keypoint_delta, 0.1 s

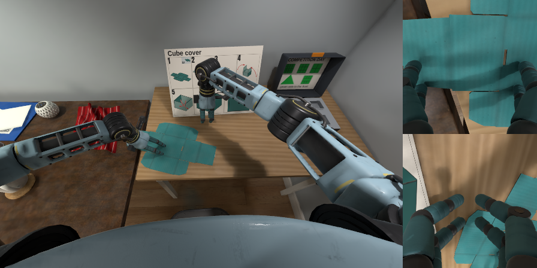R 23 527 412, 0 99 -15, 7 -15 -99, 14, tips 19 -15 131, 19 15 131, -19 15 131, -19 -15 131. L -239 583 300, 6 98 20, 97 -1 -23, 112, tips 19 71 128, 19 -71 128, -19 -71 128, -19 72 128. Base. Head -4 58. Camera 596, 0 85 53, 100 0 0

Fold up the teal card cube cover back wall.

R500516507500501496500497487t500500499i500500500m500500500r500500500 L557504495488508500483500473t500500500i500500500r500496502 B500500500 E500500
